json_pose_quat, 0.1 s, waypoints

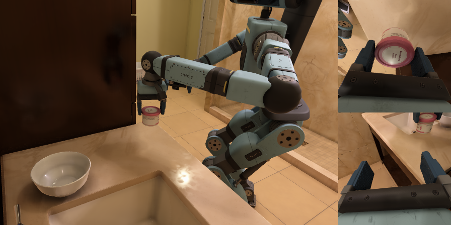R 410 332 1011, -28 95 -14, 95 29 10, 94. L 461 594 1007, 0 1 -100, 91 40 0, 71. Camera 244 1368 1396, 17 -88 -44, -97 -22 6
{"right": {"position": [0.410, 0.332, 1.011], "rotation": [0.501, -0.422, -0.628, -0.420], "gripper": 0.094}, "left": {"position": [0.461, 0.594, 1.007], "rotation": [0.002, -0.546, -0.838, -0.004], "gripper": 0.071}}

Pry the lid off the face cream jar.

{"right": {"position": [0.402, 0.356, 0.995], "rotation": [0.537, -0.451, -0.553, -0.450]}, "left": {"position": [0.424, 0.502, 1.022], "rotation": [0.001, -0.597, -0.802, 0.001], "gripper": 0.061}}
